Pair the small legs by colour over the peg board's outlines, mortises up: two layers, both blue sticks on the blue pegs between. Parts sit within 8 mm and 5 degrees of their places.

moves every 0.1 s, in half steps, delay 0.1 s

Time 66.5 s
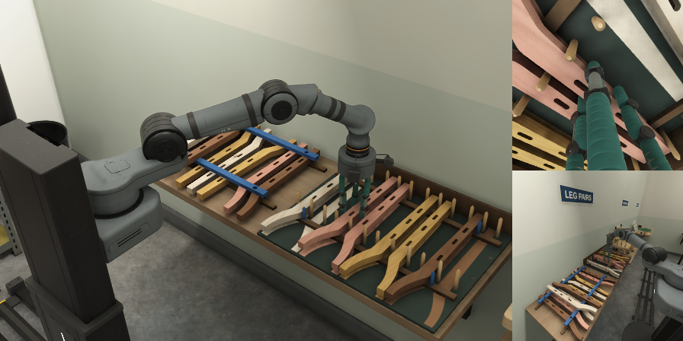C535 R556779588499600500428500569044e503683575

hold
R498504499
hold
R500500500500500500500
hold
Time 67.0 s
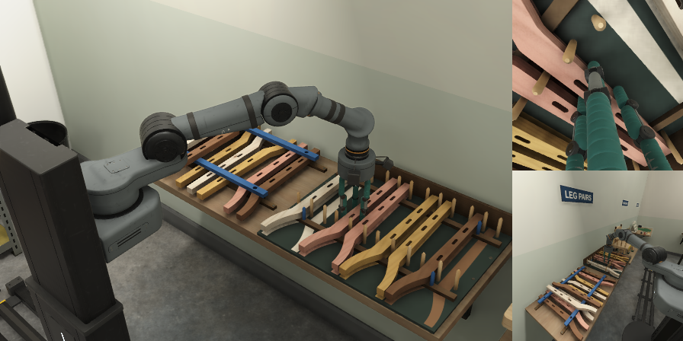C535 R556780588500600500428501569044e503683575

hold
hold
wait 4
R500500500500500500510
R500500500500500500506
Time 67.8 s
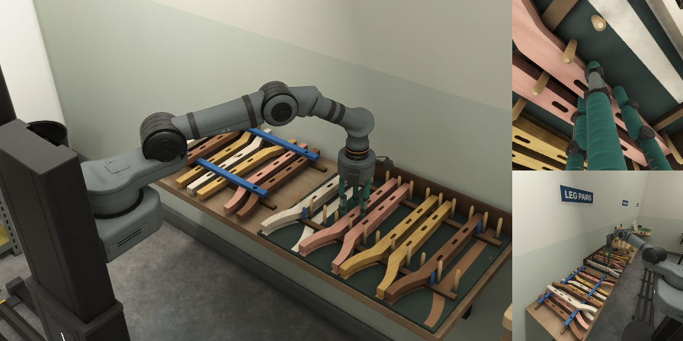C535 R556780588500600500428501569045e503683575

hold
hold
hold
R500488500
R498470499501500503500
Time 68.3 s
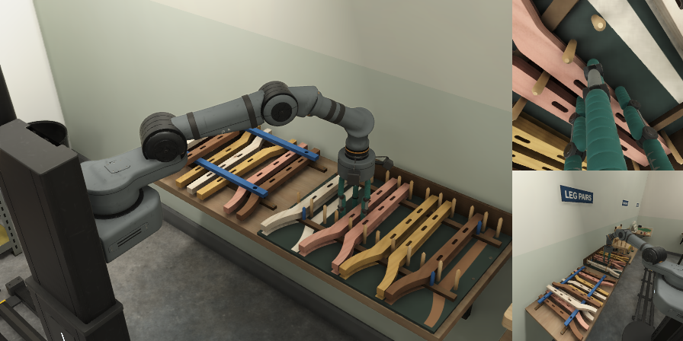C535 R556780588500600500428501569050e502683575

R493440505501494503500
R482414516501484503507
R458414539500468500500
R433438561500448500500
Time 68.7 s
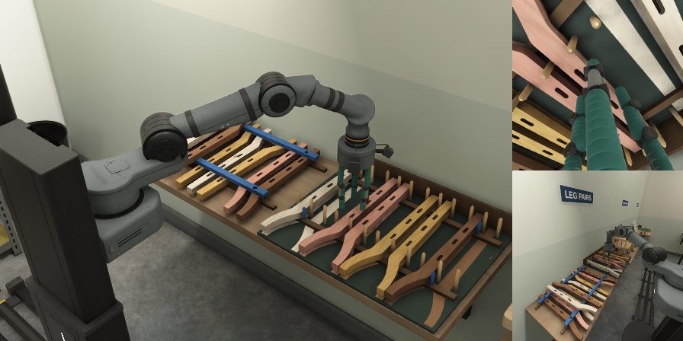C535 R553765590500600500422499563055e498670577

R415466577499434502500
R409488580499428502500
R408498582501428503500
R408500582501428503500
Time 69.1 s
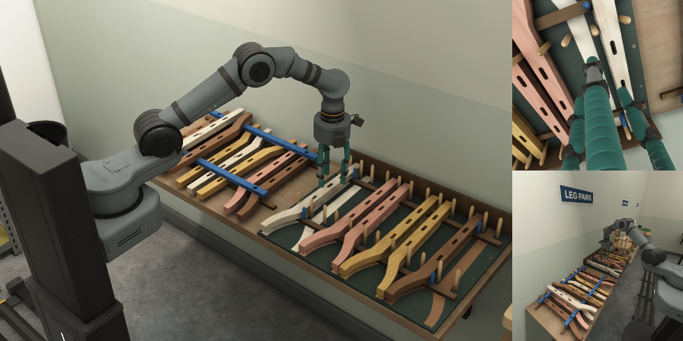C535 R535759606500600500402500518057e485657589

R408500582502428501500
R408500582502428501500
R410500583499428502500
R410502583499428502500
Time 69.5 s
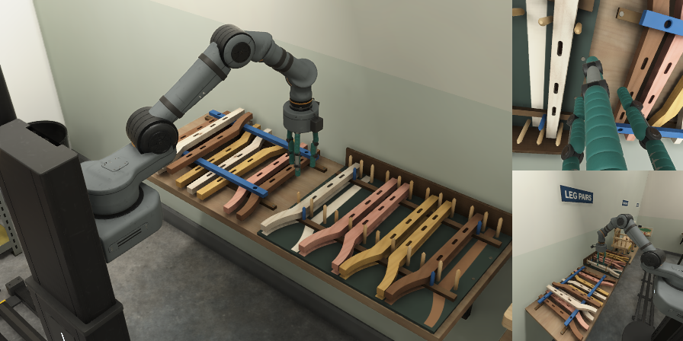C535 R515759625500600500407500464057e473652600

R410502583502428501500
R409500580502428501500
R409500580502428501500
R411500581502428501500
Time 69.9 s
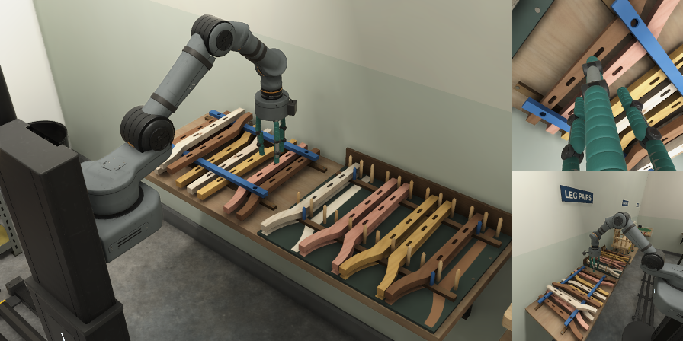C535 R495759643500600500440500420057e460650611

R411500581501430503500
R410500583501430503500
R410502583502428501500
R411502581502428501500
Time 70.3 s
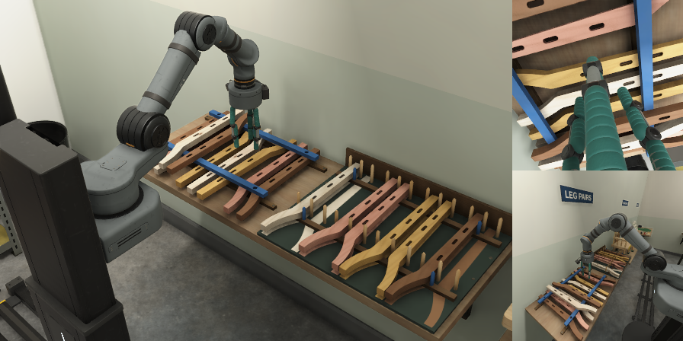C535 R475759661499600500490500401057e449652622

R411500581502428501500
R410502583502428501500
R412502582502430501500
R414502579502432501500
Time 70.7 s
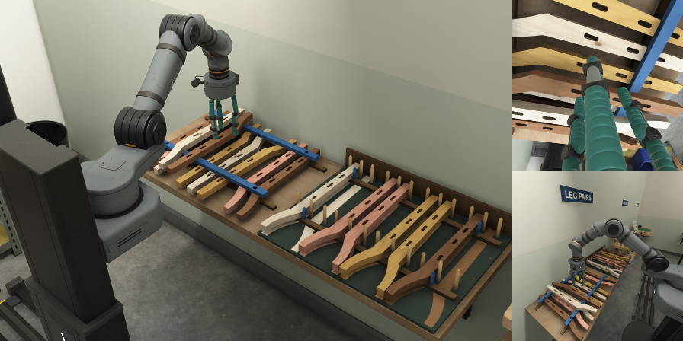C535 R455759679499600499544500410057e437659632

R428500566502442501500
R447500548502458501500
R471500528502476501500
R490500510502490501500
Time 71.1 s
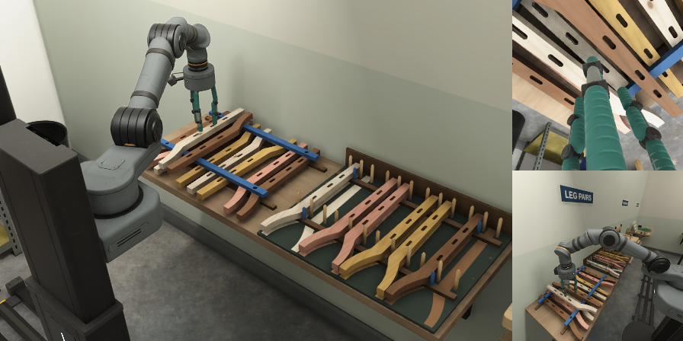C535 R441760691499600499574500433057e429666638

R501500503
hold
hold
R502514501
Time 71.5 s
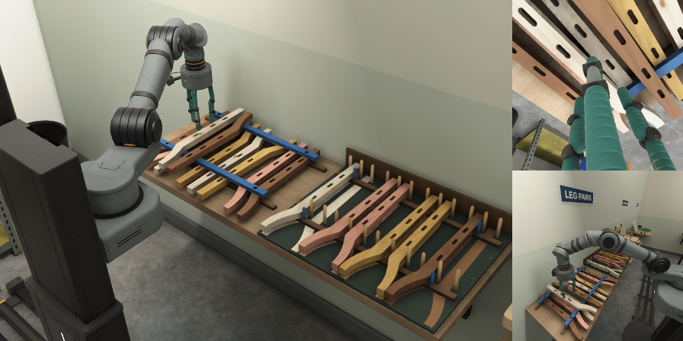C535 R441760692499600500576500435057e429667638

R503534504501502498500
R503546504
R499548502
R499540502
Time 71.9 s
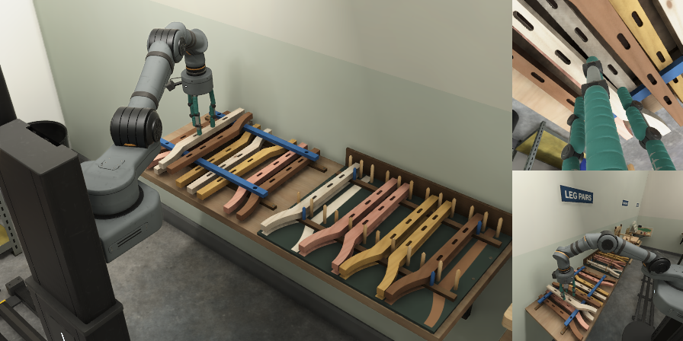C535 R441767693500600500575500434057e430671640

R499532502
R500520500
R500510500
hold
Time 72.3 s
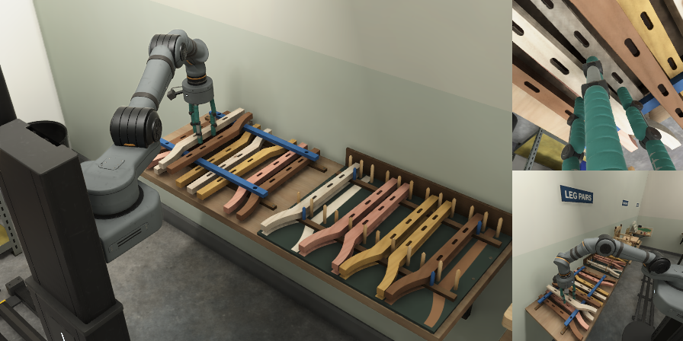C535 R441773693500600500575500434057e430674641

R500498500502500501475
R500500500
hold
hold
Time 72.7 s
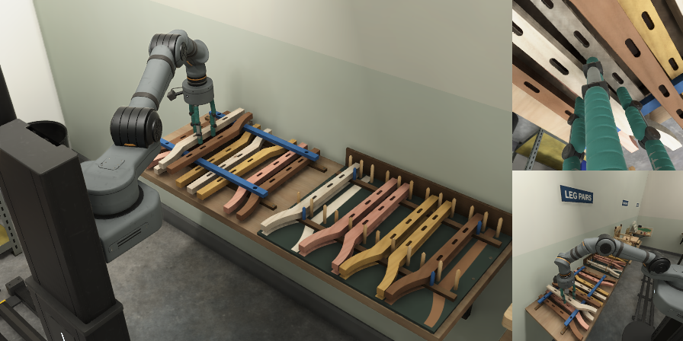C535 R441773693499600501575501434049e430674641

hold
hold
hold
hold
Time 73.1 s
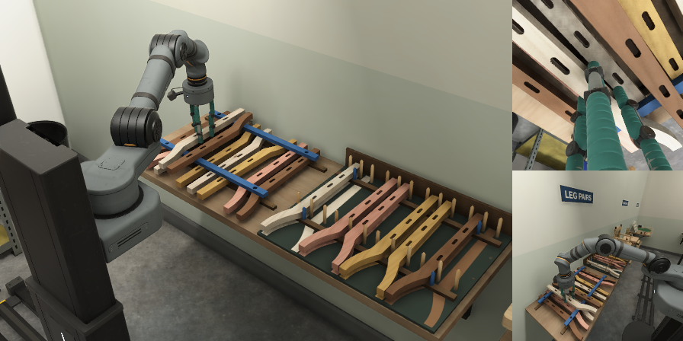C535 R441773693499600501575501434044e430674641

R500476500498500499500
R505452496
R522434480
R546430457
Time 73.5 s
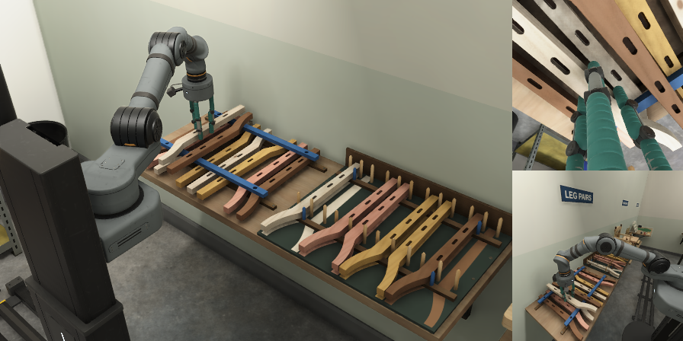C535 R441767692500600500575500434044e431668638

R572450434
R587478420
R592494413
R594498414
